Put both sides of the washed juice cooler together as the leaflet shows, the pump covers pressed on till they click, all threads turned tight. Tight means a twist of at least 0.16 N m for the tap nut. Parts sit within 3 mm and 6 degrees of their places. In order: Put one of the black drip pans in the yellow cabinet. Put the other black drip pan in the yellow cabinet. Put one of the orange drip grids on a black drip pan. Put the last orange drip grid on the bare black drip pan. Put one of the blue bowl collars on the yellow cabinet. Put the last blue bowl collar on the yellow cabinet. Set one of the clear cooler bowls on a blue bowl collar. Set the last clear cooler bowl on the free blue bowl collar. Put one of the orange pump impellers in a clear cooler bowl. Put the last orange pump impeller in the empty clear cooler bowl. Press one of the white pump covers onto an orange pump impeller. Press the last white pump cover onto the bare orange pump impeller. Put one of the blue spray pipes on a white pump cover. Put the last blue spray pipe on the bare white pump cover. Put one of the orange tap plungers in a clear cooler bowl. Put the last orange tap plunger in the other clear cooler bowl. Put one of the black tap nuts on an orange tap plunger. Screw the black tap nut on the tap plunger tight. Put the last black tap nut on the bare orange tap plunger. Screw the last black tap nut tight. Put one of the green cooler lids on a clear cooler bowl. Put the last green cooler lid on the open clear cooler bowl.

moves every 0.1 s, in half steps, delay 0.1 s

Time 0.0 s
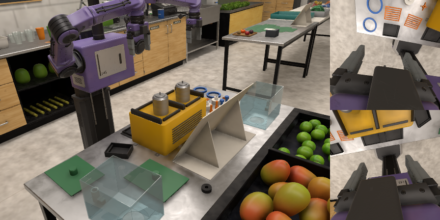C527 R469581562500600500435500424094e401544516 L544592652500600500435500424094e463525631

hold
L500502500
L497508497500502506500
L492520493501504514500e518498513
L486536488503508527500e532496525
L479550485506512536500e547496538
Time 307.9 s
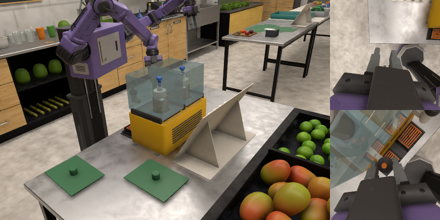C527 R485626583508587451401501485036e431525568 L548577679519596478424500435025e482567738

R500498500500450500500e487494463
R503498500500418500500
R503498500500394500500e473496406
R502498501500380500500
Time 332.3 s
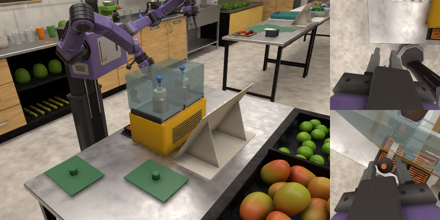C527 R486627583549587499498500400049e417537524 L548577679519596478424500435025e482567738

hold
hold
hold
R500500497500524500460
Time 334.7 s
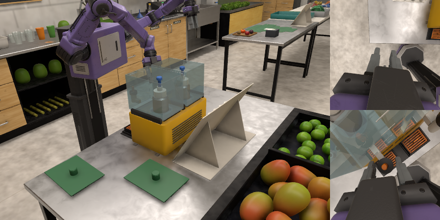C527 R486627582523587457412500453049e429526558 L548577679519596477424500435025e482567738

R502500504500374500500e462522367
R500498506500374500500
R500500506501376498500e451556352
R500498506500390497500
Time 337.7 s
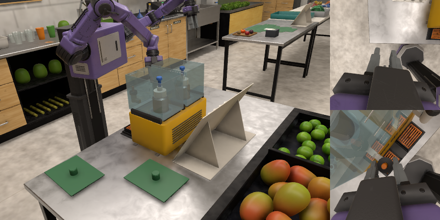C527 R485627582509587451402500481049e431526564 L548578679519596478424500435025e482567738

R502500501500394500500e473500403
R502500501500380500500
R502500504500374500500e463524365
R502500504500374500500
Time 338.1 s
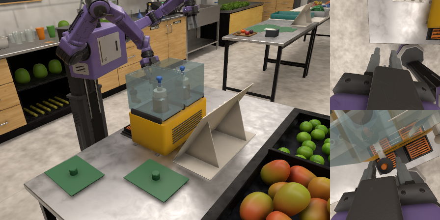C527 R486627582533587463426500432049e427527548 L548577679519596477424500435025e482567738

R500500506500376500500e451556352
R500498506501390498500
R500498503501410498500
R500498503501442498500
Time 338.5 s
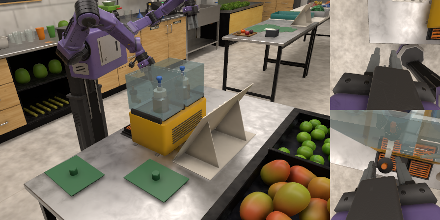C527 R486627583548587491482500402049e419535527 L548577679519596478424500435025e482567738

hold
hold
hold
hold
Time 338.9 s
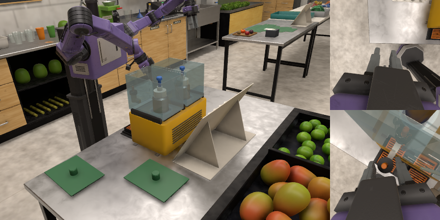C527 R486627583549587501501500400049e417538524 L548577679519596478424500435025e482567738

hold
R500500497498524499460
R500502497498550499460e530468555
R500502497498582499460
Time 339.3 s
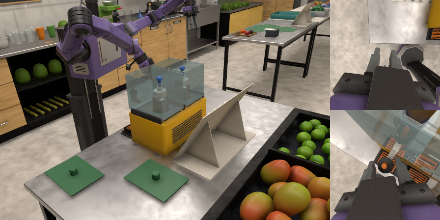C527 R486627583550587498496500400037e418536527 L548577679519596478424500435025e482567738

R498502496499606502490
R500502494500620500490e551450639
R497502495500626500490
R497502495498628499500e543478637
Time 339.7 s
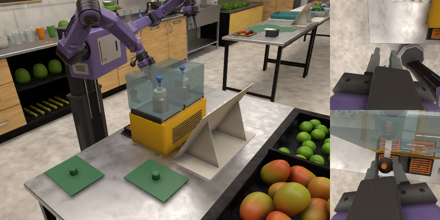C527 R486627583541587473444500417036e426528546 L548577679519596478424500435025e482567738

R495502496498624499500
R497502497498610499500e532502601
R497502497498588499500
R498502499500558500500
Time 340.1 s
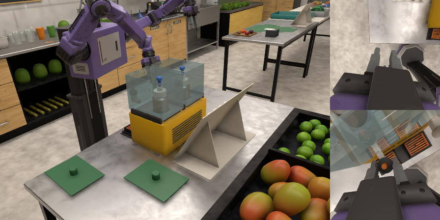C527 R486627582516587453405500468036e431526563 L548578679519596478424500435025e482567738

hold
R498500499500512500500
hold
hold
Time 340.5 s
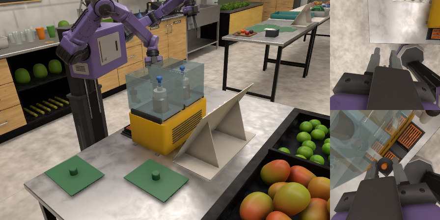C527 R485627582507587451401500486036e432527566 L548577679519596478424500435025e482567738

hold
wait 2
R501500498500476500513e496500480
R501500498500450500500
R503500500500416500500e481494433
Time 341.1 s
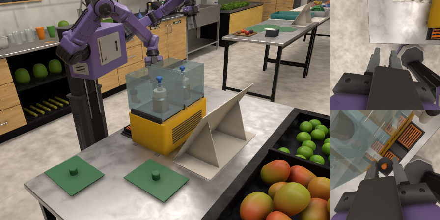C527 R485627582509587451402500481049e432527564 L548578679519596478424500435025e482567738

R502500501500394500500e473498408
R503500503500380500500
R502500504500376500500e462524367
R502500504500374500500
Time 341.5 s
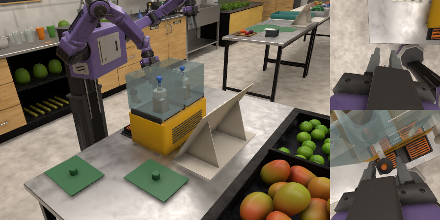C527 R486627582533587463426499432049e427527548 L548577679519596477424500435025e482567738

R500500506501376498500
R500500506501390498500e451560368
R499500504500410497500
R500498503500442497500
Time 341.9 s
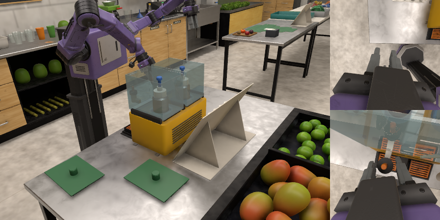C527 R486627583548587491482500402049e419535527 L548577679519596478424500435025e482567738

hold
R502500501500488500500
hold
R500500500
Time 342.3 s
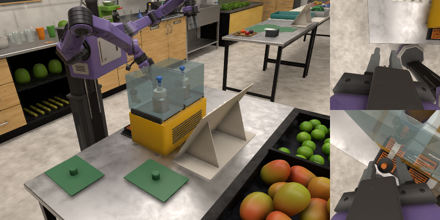C527 R486627583550587500501500400049e417538523 L548577679519596478424500435025e482567738

hold
R498498499500504500460
R498500499500524500460
R498500499500550500460e528470553
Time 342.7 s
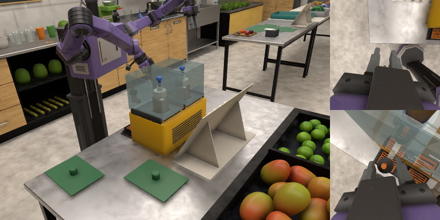C527 R486627583550587499498500400037e417537524 L548577679519596478424500435025e482567738

R500500497500582500490
R498500496500604500490
R498500496500618500490e549448640
R498500496500626500500
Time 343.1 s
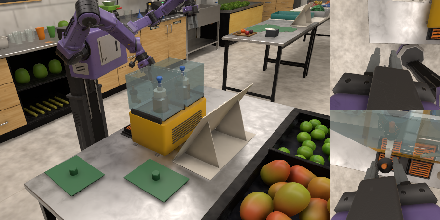C527 R486627583543587476452500413037e424529540 L548577679519596478424500435025e482567738

R495500496498628499500e541478636
R495500496498624499500
R497502497498610499500e531502598
R496502499498588499500
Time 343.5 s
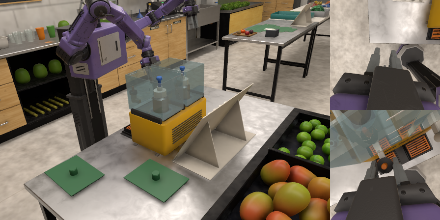C527 R486627582519587455408500462037e430526560 L548578679519596478424500435025e482567738

R497500500498558499500
R498500499
hold
hold
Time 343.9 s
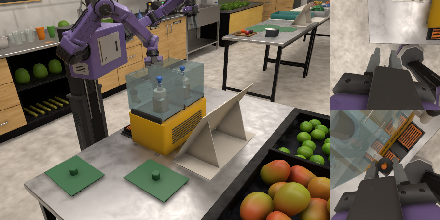C527 R485627582507587451401500486037e432527566 L548577679519596478424500435025e482567738

hold
hold
R500500500500476500512e496498480
R501500498500450500500
R503500500500416500500e479494432
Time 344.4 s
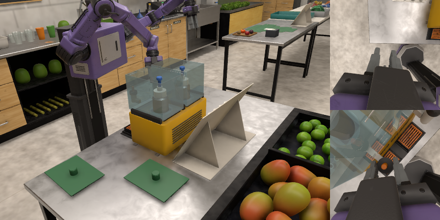C527 R486627582511587452403500477049e432527564 L548578679519596478424500435025e482567738

R502500501500394500500
R503500503500380500500e469510383
R502500504500374500500
R500500506500374500500e456542351
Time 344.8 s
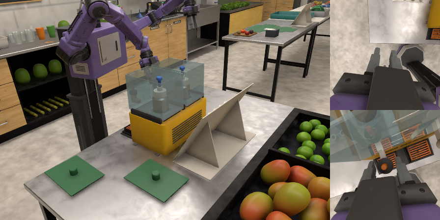C527 R486627582536587466433499426049e427527548 L548577679519596477424500435025e482567738

R500500506501376498500
R500498506501390498500
R500498503500410497500
R500498503498442499500e470540434
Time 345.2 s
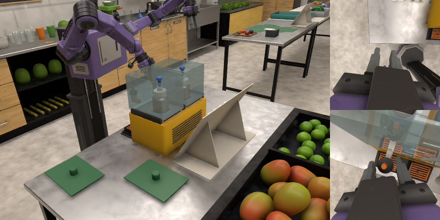C527 R486627583549587494487500401049e419535527 L548577679519596478424500435025e482567738

R499500502
R500500503500488500500
hold
R500500500
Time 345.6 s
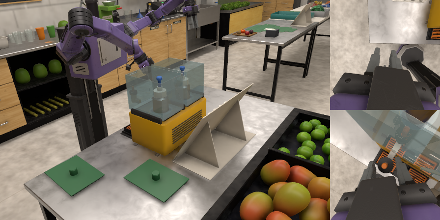C527 R486627583550587500501500400049e417539523 L548577679519596478424500435025e482567738

hold
R500500497500504500460
R500502497500522500460
R500502497500542500463
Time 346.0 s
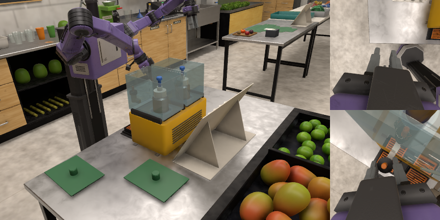C527 R486627583550587499499500400037e417538523 L548577679519596478424500435025e482567738

R500502497500562500500
R500502497500572500500e537458582
R500502497500576500500
R498502496500578500500
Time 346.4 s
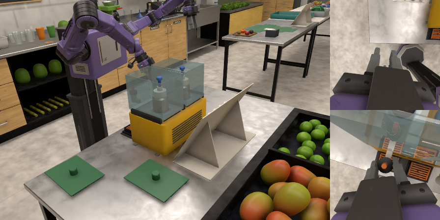C527 R486627583547587483465500406037e422532535 L548577679519596478424500435025e482567738

R498502496500580500500e534468595
R498502496500580500500
R498502496500566500500
R498502496500550500500
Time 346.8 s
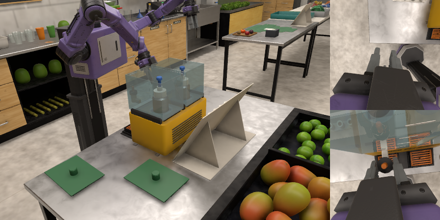C527 R486627583536587466432500427037e427527548 L548577679519596477424500435025e482567738

R500500497500492500500e498502490
hold
hold
hold
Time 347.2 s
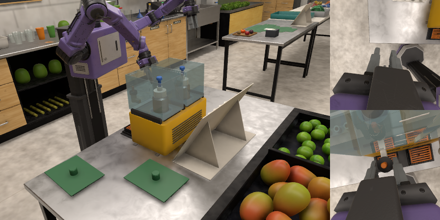C527 R486627583537587467433500426037e427527548 L548577679519596478424500435025e482567738

hold
R501500498500514500504
R500500500500530500500
R498500499500544500500
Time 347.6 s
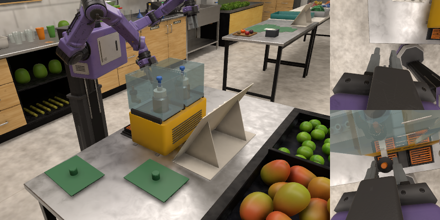C527 R486627583535587466430500428037e427527549 L548577679519596478424500435025e482567738

R498500496500552500500e514494551
R500500497500556500504
R500500497500556500500
R497500497500550500500
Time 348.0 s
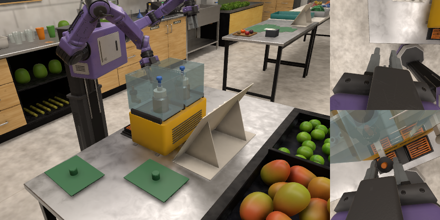C527 R486627583524587457413500450038e430526557 L548578679519596478424500435025e482567738

R494500500500542500500e510502535
R496500502500530500500
hold
hold
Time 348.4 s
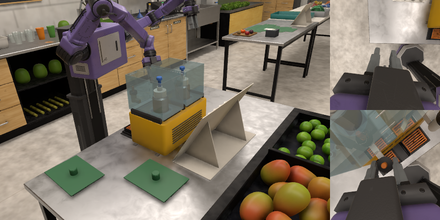C527 R485627583516587454406500467036e431526562 L548578679519596478424500435025e482567738

hold
hold
R498500499500502500504
R498500499500502500512
hold
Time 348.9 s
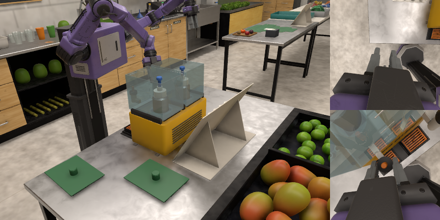C527 R485627583516587454405500467049e431527562 L548577679519596478424500435025e482567738

hold
hold
R500496500
R500482500
R500462500
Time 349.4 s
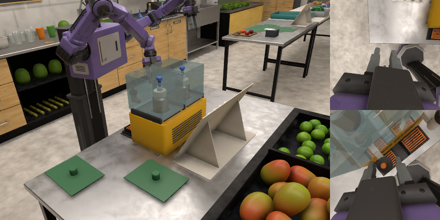C527 R485627583516587453405500468048e431526562 L548577679519596478424500435025e482567738

R498438499e471478485
R495422496e462472480
R482416487e450468470
R467418474503500500500e437464456
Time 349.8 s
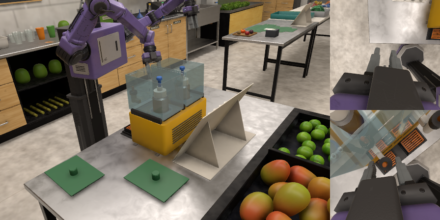C527 R485618583516587454405500468048e425522559 L548577679519596478424500435025e482567738

R443420456506498502500e417464434
R423420442510496504500e396470413
R410424430513492506500e379482393
R403430419518490507500e366502379
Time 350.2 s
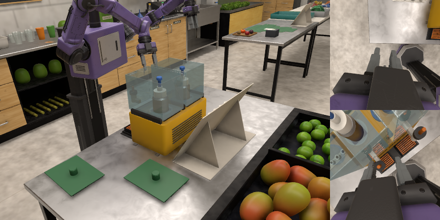C527 R477605576516589457406501467048e410517547 L548578679519596477424500435025e482567738

R401440412519490509500e361526370
R404450404521490510500e369562355
R406462398519490511500e379602346
R411474389521488513500e387636350
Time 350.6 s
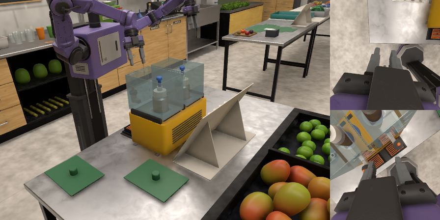C527 R461595563515593468408502461048e389524525 L548577679519596477424500435025e482567738

R415490384521488513500e392660368
R419504380519490511500e392668396
R420522381519490511500e397676424
R421538384518490513500e401676449
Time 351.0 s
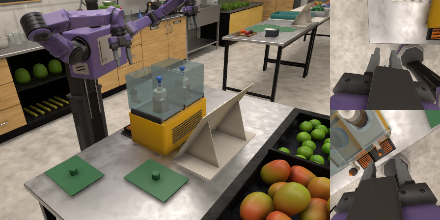C527 R448593545512597480410502456048e371550507 L548577679519596478424500435025e482567738

R422552388518488513500
R424564389517488514500
R426574393517490514500
R427580398517490514500
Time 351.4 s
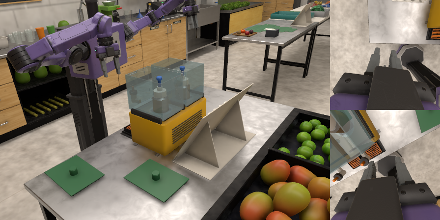C527 R436601528507599491413502450048e357577504 L548577679519596478424500435025e482567738

R430586400515492513500e429620539
R433590400512492510500e430596548
R434592398e430576553
R434592398e436564556
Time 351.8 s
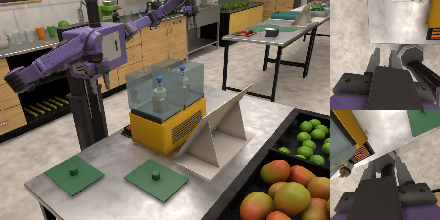C527 R425614513503600500416502446048e346594511 L548577679519596478424500435025e482567738

R436594397e445558555
R437596398e456552551
R442600399
R443602401
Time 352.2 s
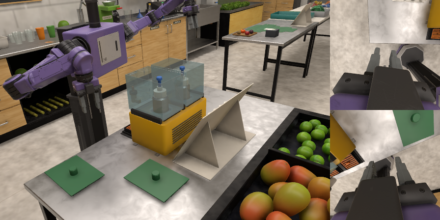C527 R415628497502600501416502445048e338603519 L548577679519596478424500435025e482567738

R445604402
R446604403e504562535
R446606406e509558532
R451606410499500502500e516556527
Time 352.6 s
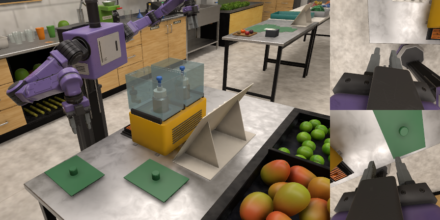C527 R407643482501600501416502446048e338613525 L548577679519596478424500435025e482567738

R454602421e514540517
R462594433e512530513
R472578452
R481560467e503510505
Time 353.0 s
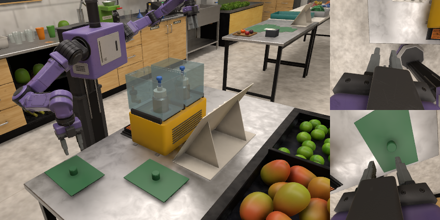C527 R400659470501600502416502446048e340619527 L548577679519596478424500435025e482567738

R489538482
hold
R498508496
hold
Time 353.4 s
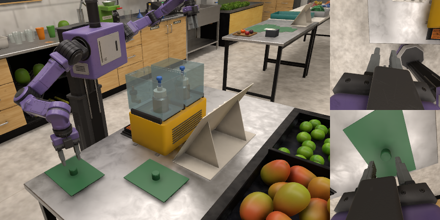C527 R398665467501600501416501445048e340619528 L548577679519596478424500435025e482567738

hold
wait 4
R500500503
hold
hold
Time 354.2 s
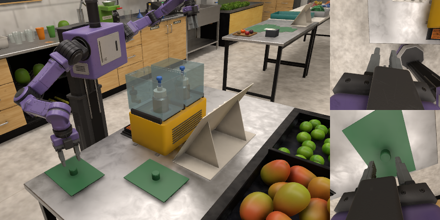C527 R398665468501600501416501445048e340619528 L548577679519596478424500435025e482567738

hold
R499510502
R497524500500502500500
R497544500e498504506
R497556500499502502500e497500503
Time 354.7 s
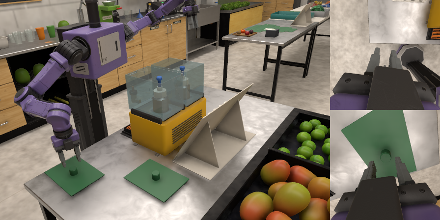C527 R398668468501600501416501446048e340620528 L548577679519596478424500435025e482567738

R500558500e497500503
R500552500
R500540500
R500530500e497498500
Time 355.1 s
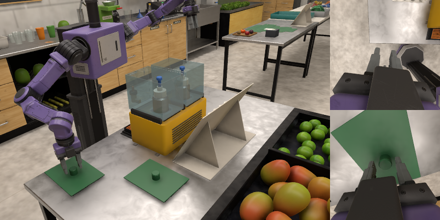C527 R398677468500600500416500446048e340620529 L548577679519596478424500435025e482567738

R500520500e497494497
hold
hold
hold
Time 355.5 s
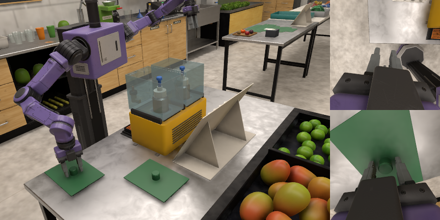C527 R398679468500600500416500446048e340619528 L548577679519596478424500435025e482567738

hold
R499500502500500500460
R500500500500500500460
R500500500500500500466
hold
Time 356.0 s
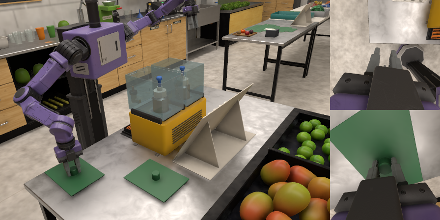C527 R398679468500600500416500446031e340619528 L548577679519596478424500435025e482567738

R500496500
R502482501
R506460505
R521430513e493476486
R536406523e496466478
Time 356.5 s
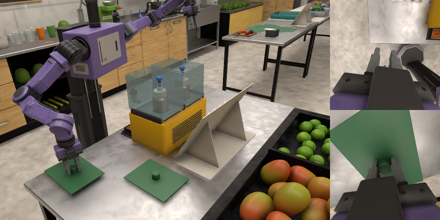C527 R399675468500600500416500446031e339617527 L548577679519596478424500435025e482567738

R552388534e501458469
R563378541e504444459
R571372546e511434451
R574372548e517428446
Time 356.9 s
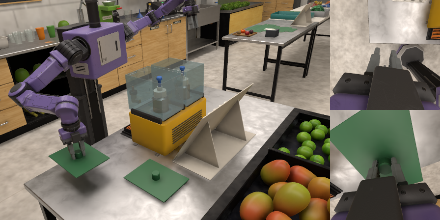C527 R407657473500600500415500447031e339610522 L548577679519596478424500435025e482567738

R576372550e527424444
R575374551502498501500
R576374550
R577374551
